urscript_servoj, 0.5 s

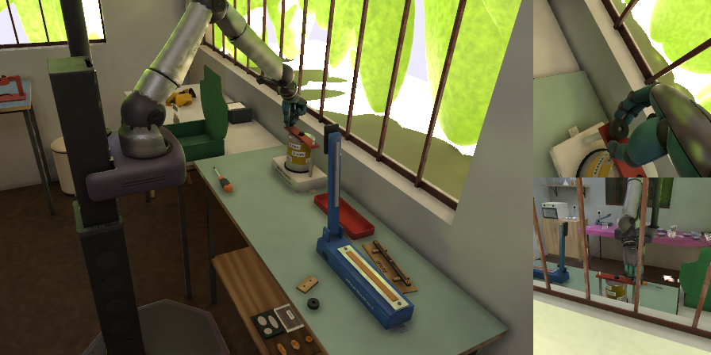R joints -23 44 -12 88 55 22 -65, 632 205 200, -1 -2 -100, 82 57 -2, 31, tips 15 24 125, 24 70 125, 6 70 125, -10 40 66, -21 39 59. Torso joints 775. Base. Camera -116 -1079 803, 40 77 -50, 90 -44 3
servoj([-0.4016, 0.7750, -0.2010, 1.5315, 0.9680, 0.3760, -1.1414])
rq_move(173)
set_thumb([0.015, 0.024, 0.125])
set_index([0.024, 0.070, 0.125])
set_middle([0.006, 0.070, 0.125])
set_ring([-0.010, 0.040, 0.066])
set_little([-0.021, 0.039, 0.059])
set_torso([0.775])
set_base([0.000, 0.000, 0.0000])

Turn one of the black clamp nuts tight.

servoj([-0.1388, 1.0489, 0.0455, 0.9721, 0.6419, 1.2357, -1.8771])
rq_move(174)
set_index([0.023, 0.070, 0.125])
set_middle([0.006, 0.069, 0.125])
set_little([-0.022, 0.039, 0.059])
